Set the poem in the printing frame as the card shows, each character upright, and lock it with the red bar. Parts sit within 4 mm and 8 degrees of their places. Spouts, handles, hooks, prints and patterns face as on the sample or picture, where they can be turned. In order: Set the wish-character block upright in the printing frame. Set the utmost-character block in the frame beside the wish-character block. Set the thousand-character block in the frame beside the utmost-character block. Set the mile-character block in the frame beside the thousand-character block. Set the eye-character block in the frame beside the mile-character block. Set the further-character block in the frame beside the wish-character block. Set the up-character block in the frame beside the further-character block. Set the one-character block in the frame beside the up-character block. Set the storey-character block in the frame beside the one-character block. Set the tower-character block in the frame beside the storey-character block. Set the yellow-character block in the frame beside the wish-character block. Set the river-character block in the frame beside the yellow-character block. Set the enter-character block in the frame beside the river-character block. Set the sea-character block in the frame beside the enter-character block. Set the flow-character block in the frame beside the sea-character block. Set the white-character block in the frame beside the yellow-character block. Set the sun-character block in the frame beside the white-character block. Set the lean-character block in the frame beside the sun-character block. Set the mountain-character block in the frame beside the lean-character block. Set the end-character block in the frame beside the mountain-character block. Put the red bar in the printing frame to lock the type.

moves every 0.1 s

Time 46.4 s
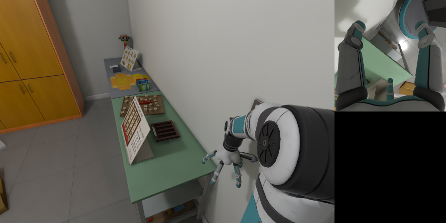C536 R564664361500600500402500479158t500410647i585472647m553573647r447573647l415472647e543541282

hold
Ri502499499l498499499
Ri510497495l490497495
Ri519494489l481494489
Ri518494489l482494489
Ri516495489l484495489
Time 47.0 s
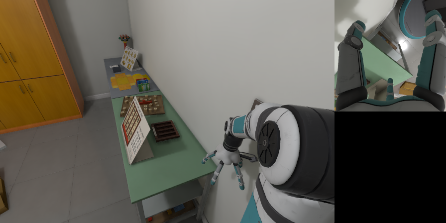C536 R564664361500600500402500479158t500410647i603466637m553573647r447573647l397466637e543541282

Ri512496491l488496491
hold
hold
R500499499
R500499498t500504500m498497500r502497500
R499500494501500500500t500507500m496494500r504494500
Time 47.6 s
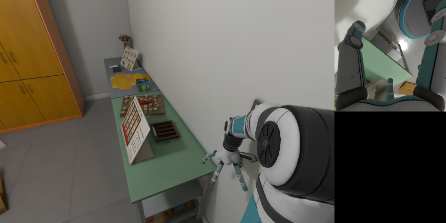C536 R564664360500600500402500479158t500411647i613463629m552572647r448572647l387463629e543541281

R497500487t500510500m494492500r506492500
R495500479t500510500m494492500r506492500
R493499472t500509500m494492500r506492500
R492499467t500507500m494491500r506491500
R493499469t500505500m494491500r506491500
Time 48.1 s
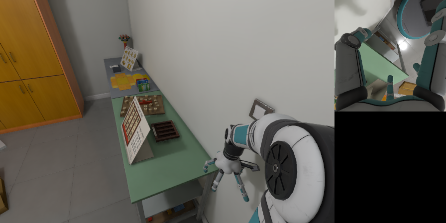C536 R561664349500600501402500479131t500426647i613463629m543559647r457559647l387463629e540540270

R494500475t500505500m494491500r506491500
R496500484t500506500m494491500r507491500
R498500492t500507500m493491500r507491500
Rt500508500m493491500r507491500
Rt500508500m493491500r507491500
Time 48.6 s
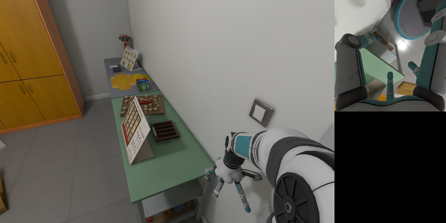C536 R559664341500600501402500479102t500436647i613463629m533546647r467546647l387463629e538540263

Rt500508500m493491500r507491500
Rt500508500m493491500r507491500
Rt500509500m493490500r507490500
Rt500510500m493490500r507490500 B500501499
Rt500510500m493490500r507490500 B500505496
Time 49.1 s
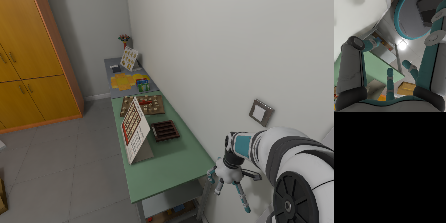C536 R559664341500600500402500479070t500449647i613463629m523532647r477532647l387463629e538540263

Rt500511499m493490499r507490499 B500511491
Rt500511499m496495499r504495499 B499517485
Rt500511500m497496500r503496500 B499522480
Rt500511500r501498500 B499527476
Rt500503500m499499500 B499532472
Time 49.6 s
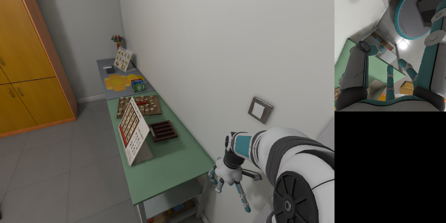C536 R559664341500600500402500479044t500466647i613463629m517523647r483523647l387463629e538540263

Rt500507497i499501501m495493497r505493497l501501501 B499537467
Rt500501500i500501500m500499500r501500500l500501500 B499542463
Rt500503500i500500499m501501500r499501500l500500499 B499547459
Rt500502501i501499499m502503501r498503501l499499499 B500551456
Rt500504498i499500501m497497498r502497498l501500501 B500554452
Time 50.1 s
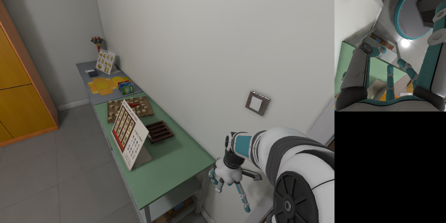C536 R559664342500600500402500479039t500471646i613464629m516522646r484522646l387464629e538540263

Rt500511495i496501504m493490495r507490495l504501504 B500557449
Rt500499501i499500500m500501501r499501501l501500500 B500560447
Rt500502500i499500501m499499500r501499500l501500501 B500563445
Rt500495503i503499498m504506503r496506503l497499498 B500565442
B500567441
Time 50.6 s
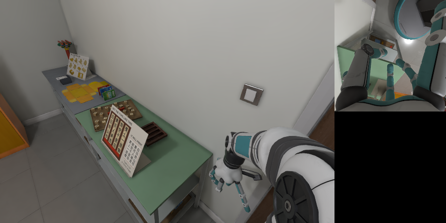C536 R559664342500600500402500479031t500475645i612463630m513519645r486519645l388463630e538540263

B500568440
B500569439
Rm501501500r499501500 B500569439
B500569439
B501568440
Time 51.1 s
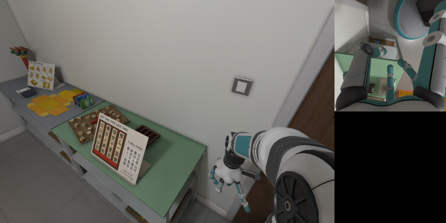C536 R559664342500600501402500479039t500473646i612464630m516522647r484522646l388464630e538540263

B501567441
B500565442
B500563444
B500560446
R501500500 B500558449
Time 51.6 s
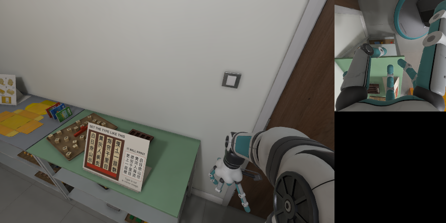C536 R559664342500600501402500479039t500473646i612464630m516522647r484523646l388464630e538540263

B499555452
B499551455
B499547458
B500542462
B499538467
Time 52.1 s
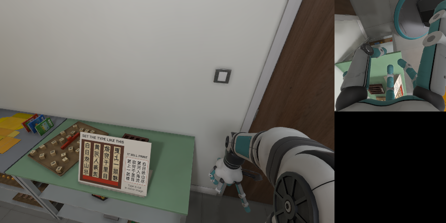C536 R559664341500600501402500479039t500473646i612464630m516522647r484523646l388464630e538540263

B499533471
B499528475
B500522480
B499517485
B499511490
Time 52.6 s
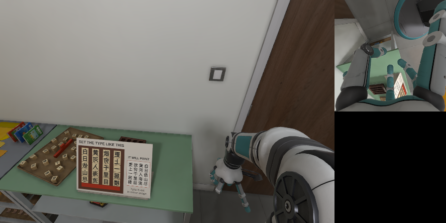C536 R559664341500600500402500479039t500473646i612464630m516522647r484523646l388464630e538540263

B500506495
B500503498
B501505499
B501511498
B502518497
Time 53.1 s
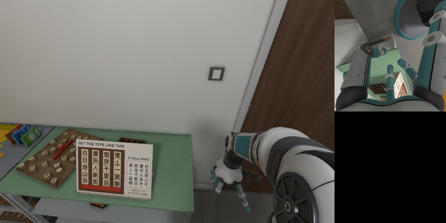C536 R558664341500600500402500479039t500473646i612464630m516522647r484523646l388464630e536540263

B502524496
B503529495
B503534493
B504539492
B504544492
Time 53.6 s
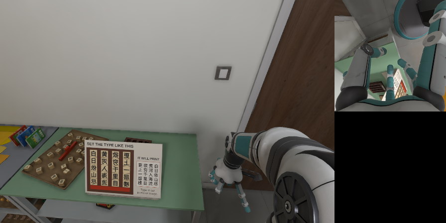C536 R559664341500600500402500479039t500473646i612464630m516522647r484523646l388464630e537540263

B505548491
B505553490
B506557489
B506560488
B506563487
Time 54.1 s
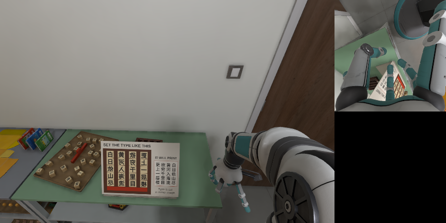C536 R559664341500600500402500479039t500473646i612464630m516522647r484523646l388464630e538540263

B507567487
B507569487
B507571486
B507573486
B508574486
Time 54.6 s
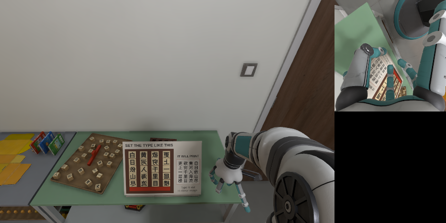C536 R559664341500600500402500479039t500473646i612464630m516522647r484523646l388464630e538540263

B508575486
B508575485
B508575485
B508574486
B508573486
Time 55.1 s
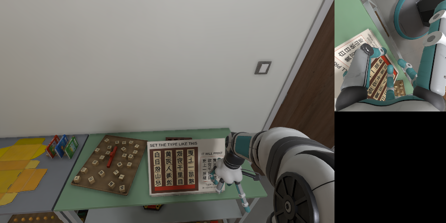C536 R559664341500600500402500479039t500473646i612464630m516522647r484523646l388464630e538540263

B507572486
B507570486
B507567487
B507564488
B506562488
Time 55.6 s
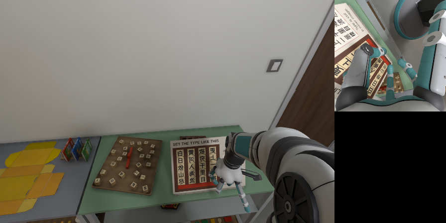C536 R559664341500600500402500479039t500473646i612464630m516522647r484523646l388464630e538540263

B506558489
B505554490
B505550490
B504546491
B504540492
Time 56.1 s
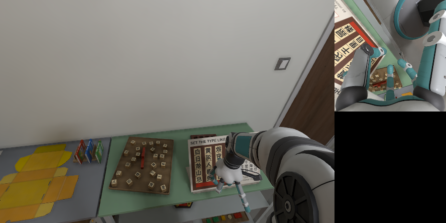C536 R559664341500600500402500479039t500473646i612464630m516522647r484523646l388464630e538540263

B504535493
B503530494
B502525495
B502519496
B501514498
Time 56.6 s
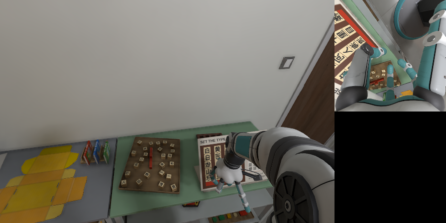C536 R559664341500600500402500479039t500473646i612464630m516522647r484523646l388464630e538540263

B501508499
hold
hold
hold
hold
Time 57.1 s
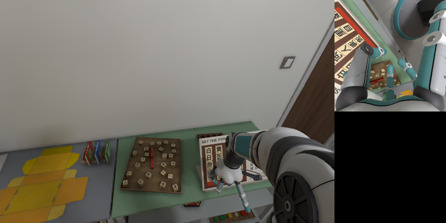C536 R559664341500600500402500479039t500473646i612464630m516522647r484523646l388464630e538540263

hold
R499500501
R497501503500499500500
R491503508500497500500
R483506514500495500500
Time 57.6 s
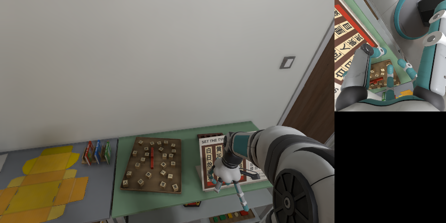C536 R558665342500600500402500478039t500473646i612464630m516522647r484523646l388464630e539540265

R473509523500493500500
R464512531500491500500
R457515536500489501500
R453516540500488501500
R451517541500487501500
